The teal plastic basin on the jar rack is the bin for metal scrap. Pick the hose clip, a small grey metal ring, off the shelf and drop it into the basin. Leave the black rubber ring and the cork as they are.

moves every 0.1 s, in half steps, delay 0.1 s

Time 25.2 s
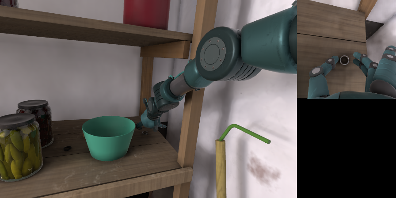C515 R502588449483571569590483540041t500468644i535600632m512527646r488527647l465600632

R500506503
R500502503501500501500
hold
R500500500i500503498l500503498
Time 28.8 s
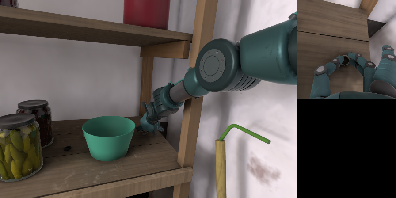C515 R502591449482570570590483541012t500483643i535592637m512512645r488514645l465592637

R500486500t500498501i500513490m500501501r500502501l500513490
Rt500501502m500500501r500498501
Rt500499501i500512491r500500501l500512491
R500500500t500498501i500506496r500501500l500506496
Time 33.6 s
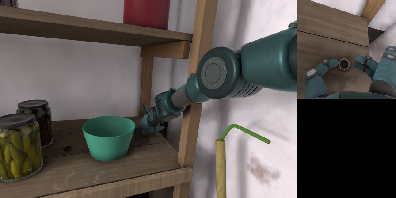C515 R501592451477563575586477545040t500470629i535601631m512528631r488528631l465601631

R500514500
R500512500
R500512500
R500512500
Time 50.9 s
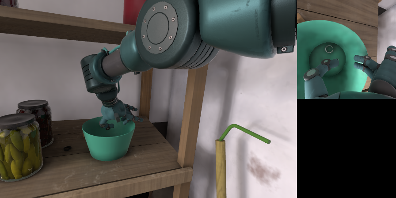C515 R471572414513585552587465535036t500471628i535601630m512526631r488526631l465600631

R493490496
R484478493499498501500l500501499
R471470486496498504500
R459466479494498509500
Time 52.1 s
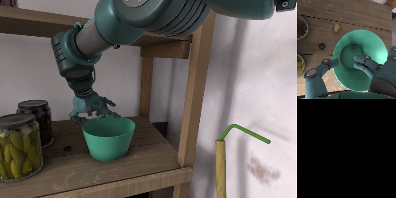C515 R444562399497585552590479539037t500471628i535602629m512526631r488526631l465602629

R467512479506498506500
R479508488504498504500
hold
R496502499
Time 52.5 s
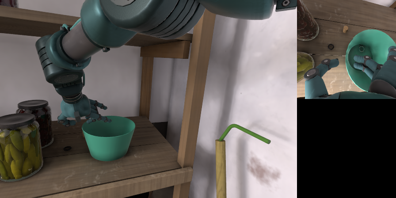C515 R437564395493583555590481540037t500471628i535602629m512526631r488526631l465602629

hold
hold
hold
R501508501t500501500m500499500r500499500
R504520501501500501500t500502500m500498500r500498500
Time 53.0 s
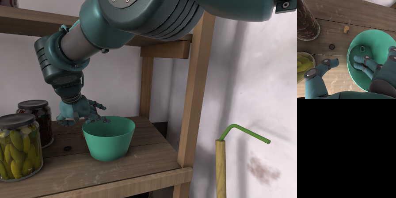C515 R436564395493583555590482540037t500471628i535602629m512526631r488526631l465602629

R509532503r500498499
R510540504t500504499i500498502m500497499r500497499l500496504
R510540504t500502500i500501500m500498500r500497500l500501500
R507536504t500500499i500500501m500499500r500499500l500500499
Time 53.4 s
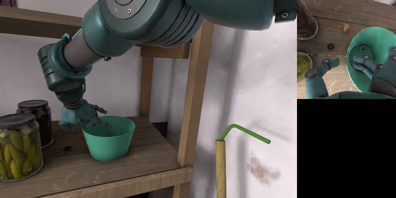C515 R437569395492583556590482540034t500473628i535602629m512524631r488525631l465602629

R507526504t500502499i500497503m500498499r500498499l500499501
R506520503t500502500i500499500m500498500r500498500l500501499
Rt500501500m500499500r500499500
Rt500502500i500499501m500498500r500498500l500501499
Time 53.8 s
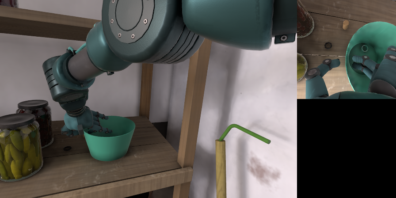C515 R439575396492583556590482540030t500474628i535601631m512522630r488523630l465600632

Rt500502500i500502499m500500501r500499500l500502498
Ri500501500m500499500r500499500
Rt500501500i500501499l500503497
Rt500504500m500495500r500496500
Rt500505500
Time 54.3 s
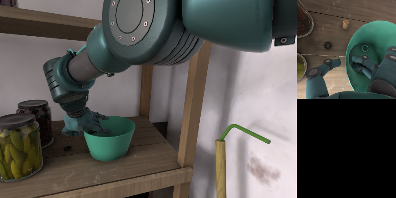C515 R439576396492583556590482540026t500476628i535602630m512521630r488521630l465600632

Rm500495500r500496500
Rt500504500m500495500r500496500
Rt500504500m500495500r500496501
Rm500495500r500496501
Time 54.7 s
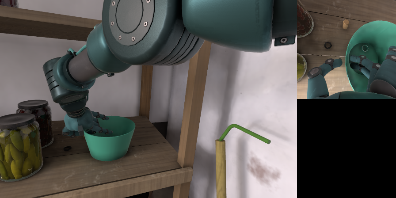C515 R439576396492583556590482540018t500480629i535602629m512516630r488517630l465599632

Rt500504499m500495500r500495500
Rt500504500m500495500r500495500
Rt500505500m500501500r500495500
Rm500502500r500495500
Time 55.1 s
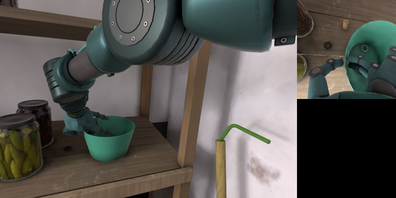C515 R439576396492583556590482540009t500483629i535602629m512510631r488511631l465599632

Rt500505500m500502500r500495500
Rt500505499r500500499
Rt500501499m500499500r500499499
Rt500502498i500498502m500498499r500497498l500502498
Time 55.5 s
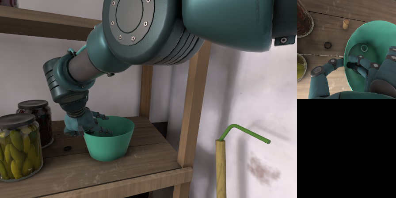C515 R439576396492583556590482540004t500487629i535602629m512511631r488508631l465599632

Rt500503497i500494505m500496498r500494497l500498501
Rl500495504
R501500501t500504498i500494505m500497499l500494504
R504500501t500504498i500494505l500496503
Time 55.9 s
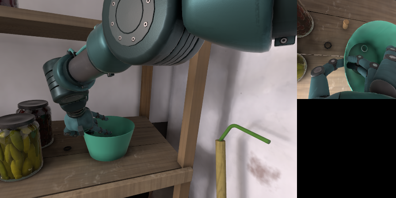C515 R439576396492583556590482540002t500488628i535598633m512509629r488507630l465595636

R510500504i500494505r500495498l500498501
R517500505i500493505m500497499
R526500508l500501500
R533500509
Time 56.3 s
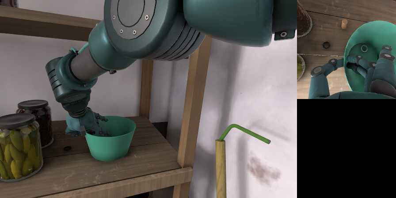C515 R440576397492583556590482540002t500488628i535593638m512508630r488507630l465588641

R538500512i500498501
R545500513i500498501l500499500
R550500515i500497501l500497502
R554500516i500497502l500496502
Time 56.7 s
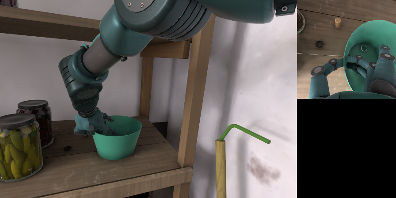C515 R447576399492582556590482540001t500488629i535588641m512508630r488507631l465588640

R557500516i500496502l500496502
R560500519i500496502l500498501
R560500519i500498501l500497501
R563502519i500497501l500497501
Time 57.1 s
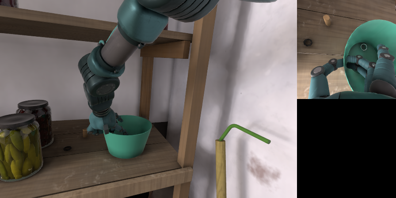C515 R460576402492582556590482540001t500488629i535583643m512508630r488507631l465584643

R560500516
R560500519t500505497l500496501
R555500518i500497501l500497501
R551500516m500498498
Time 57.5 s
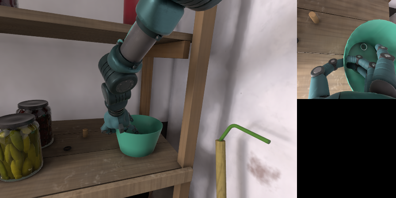C515 R470576405492583556590482540001t500488629i535580644m512508630r488507631l465580644

R547500515
R541500512
R536500512
R530500509
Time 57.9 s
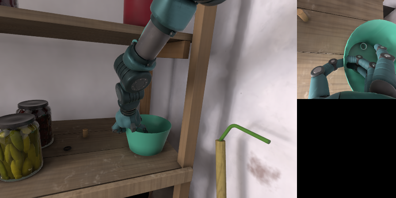C515 R482576409492583556590482540001t500488628i535578645m512508629r488507631l465578645

R521500507
R516500504
hold
R503500500
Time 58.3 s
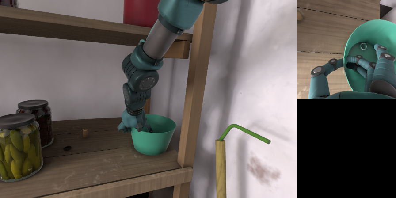C515 R487576410492583556590482540001t500488628i535578645m512508629r488507631l465578645

hold
R500500500
hold
Rt500503498m500498499r500496498
Rt500501500m500499500r500499500
Rt500499500m500501500r500501500
hold
Rt500499500m500501500r500501500
Rt500499500m500502500
Rt500496500i500502499m500504500r500503500l500502499
Rt500493499i500509495m500507500r500510499l500509496
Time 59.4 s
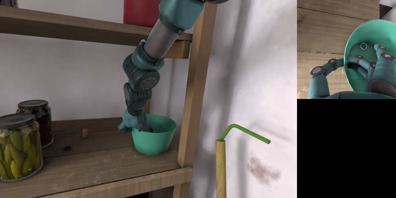C515 R487576411492583556590482540004t500486629i535578645m512509629r488509631l465578645

Rt500490500i500516491m500510501r500513499l500514493
Rt500490500i500517490m500511501r500512499l500514492
Rt500493501r500507500l500513491
Ri500509493l500511491
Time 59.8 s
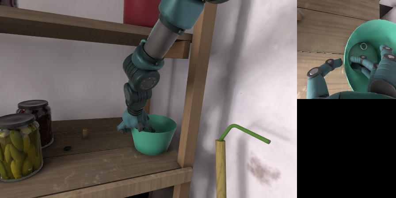C515 R487576411492583556590482540022t500479628i535592637m512518630r488520630l465590639

Rt500498500i500507494l500509493
hold
R500498500
R499490499t500496500m500503500r500503500
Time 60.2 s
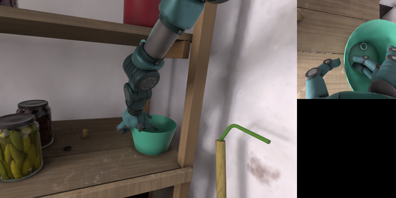C515 R487576411492583556590482540029t500476628i535601630m512523630r488523630l465602630

R496478499t500498500m500501500r500501500
R491468497t500495500m500504500r500504500
R491460494t500498500m500501500r500501500
R496458485497498500500t500495500m500504500r500504500
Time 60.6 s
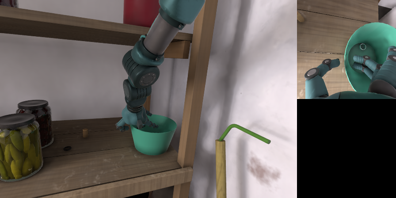C515 R486572410492583556590482540033t500473628i535602629m512525630r488525630l465602629

R504456473496496499500t500499500m500501500r500501500
R516460452494490497500t500496500m500504500r500504500
R526464436491486497500t500499500m500501500r500501500
R534470427491484497500t500496501m500504500r500504500
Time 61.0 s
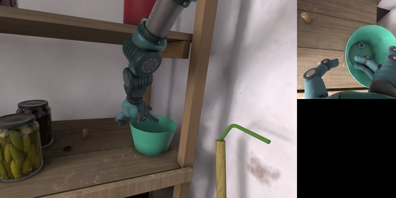C515 R486565406491584554589482542038t500471628i535602629m512527630r488527631l465602629

R537474424491484497500t500498501m500501500r500501500
R537476422493484499500t500495502m500504501r500504501
R538478423493484499500t500499500m500501500r500501500
R538478423496484499500t500496502m500504502r500503502
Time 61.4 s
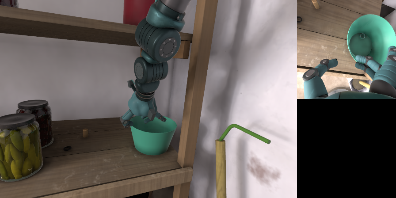C515 R494558389486587548583483554044t500468629i535602629m512530631r488530631l465602629

R538480423499484499500t500499500m500500499r500500499
R538480423499484499500t500496503m500503503r500503503
R540482424497484500500
R533484434497486500500t500496505m500504506r500505506
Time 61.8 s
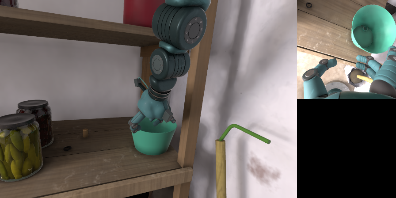C515 R502554373481587545576484563048t500466630i535602629m512533632r488532632l465602629

R527486446500488500500t500498501m500501501r500501501
R519490460500490500500t500497504m500503504r500503504
R515494473
R507496487
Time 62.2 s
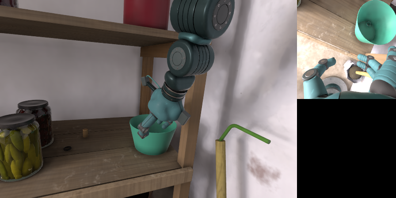C515 R507551361477587543570484570056t500462634i535602629m512536636r488536636l465602629

R501498496500498500500r500500501
R500500500
Rt500499500
hold
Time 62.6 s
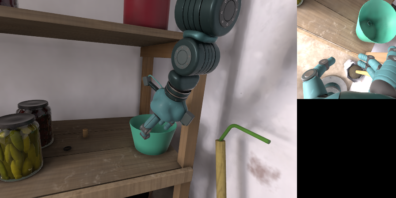C515 R508550359477587542569484571060t500460637i535602629m512538639r488538639l465602629

hold
hold
hold
hold
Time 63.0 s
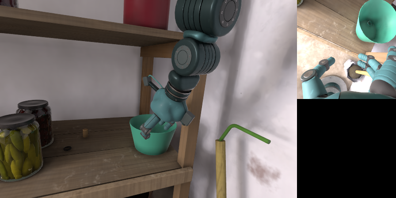C515 R508550360477588542569484571060t500460637i535602629m512538639r488538639l465602629

hold
hold
hold
hold
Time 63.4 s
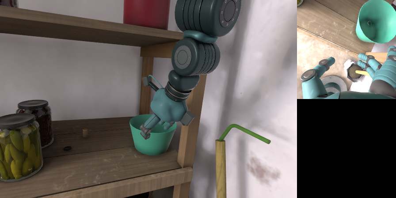C515 R508550360477588542569484571060t500460637i535602629m512538639r488538639l465602629

done
